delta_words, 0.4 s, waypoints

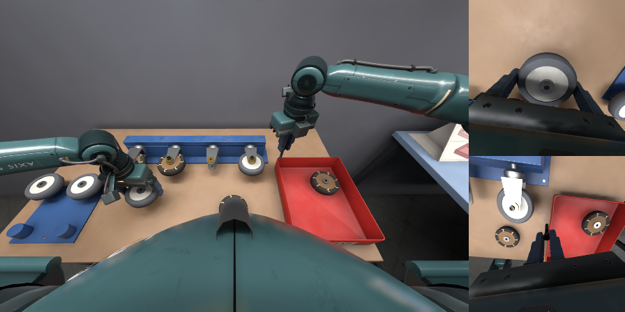R 154 348 332, 0 100 0, 94 0 33, 12. L -293 457 235, 1 100 0, -100 1 -1, 99. Base. Head 0 50. Camera 550, 0 76 64, 100 0 0

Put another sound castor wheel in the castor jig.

R right 0 tipaway 0 close 12 L right 143 down 9 away 7 tipaway 0 close 13 B500500500 E501500
